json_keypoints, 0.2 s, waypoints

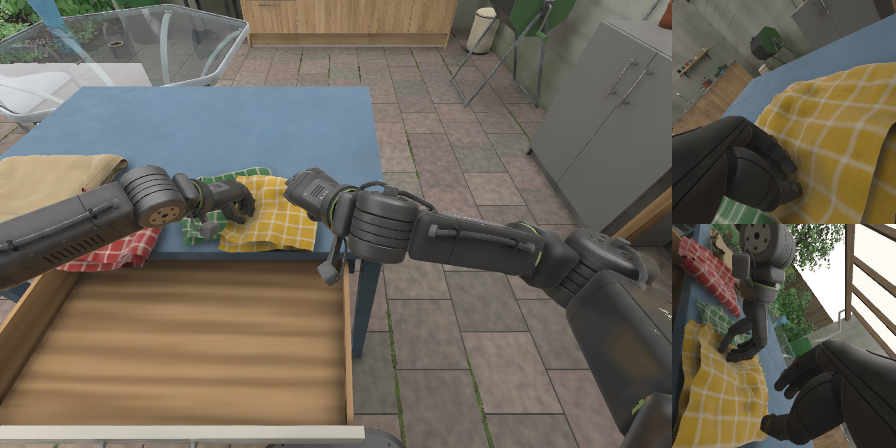R 472 52 907, 54 12 -84, 49 76 42, 26, tips 13 20 105, 17 58 106, 3 59 105, -11 59 102, -23 60 91. L 536 190 810, 15 -9 -98, -85 50 -17, 7, tips 13 -30 104, 18 -50 105, 3 -50 105, -11 -50 102, -23 -52 91. Base. Head 0 50. Camera 130 1 1270, 64 0 -77, 0 -100 0
{"right": {"points": [407.9, 38.2, 1007.0, 461.0, 34.9, 897.0, 483.5, 69.7, 916.4], "thumb": [12.8, 20.1, 105.1], "index": [17.3, 58.3, 105.7], "middle": [3.0, 58.6, 105.3], "ring": [-10.7, 58.7, 101.9], "little": [-23.4, 60.2, 91.3]}, "left": {"points": [517.8, 201.1, 928.6, 523.9, 196.9, 808.0, 547.2, 183.4, 812.8], "thumb": [12.9, -29.8, 104.4], "index": [17.7, -49.6, 105.0], "middle": [3.2, -49.8, 105.0], "ring": [-10.6, -50.4, 102.4], "little": [-23.2, -51.9, 91.4]}, "base": [0.0, 0.0, 0.000], "head": [0.000, 0.871]}

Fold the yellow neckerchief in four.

{"right": {"points": [407.9, 38.4, 1007.0, 461.1, 35.1, 897.1, 483.4, 69.8, 916.3], "thumb": [12.8, 20.2, 105.1], "middle": [3.1, 59.2, 104.7], "ring": [-10.0, 58.9, 102.5], "little": [-23.3, 60.3, 91.3]}, "left": {"points": [523.3, 198.1, 927.6, 523.7, 197.3, 806.8, 548.0, 183.1, 810.2], "thumb": [12.8, -29.3, 104.9], "index": [17.6, -49.7, 105.6], "middle": [3.7, -49.8, 105.1], "ring": [-10.6, -50.3, 102.4], "little": [-23.3, -51.9, 91.4]}, "base": [-0.2, -0.1, 0.000], "head": [-0.003, 0.871]}
